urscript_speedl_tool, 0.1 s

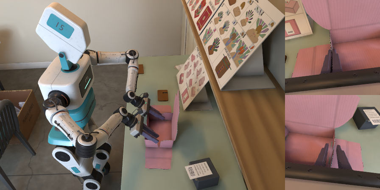R 16 1094 981, 70 71 -6, -8 0 -100, 28. L 63 1142 1201, 76 64 -7, -8 0 -100, 2. Base. Camera 1171, -3 62 78, 100 6 0

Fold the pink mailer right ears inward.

speedl(in_tool([0.056, 0.160, -0.069, -0.03, -0.34, 0.02]), a=5) # right
rq_move(215) # right
speedl(in_tool([0.000, 0.000, 0.000, 0.00, 0.00, 0.00]), a=5) # left
rq_move(255) # left
set_base([0.000, 0.000, 0.00])
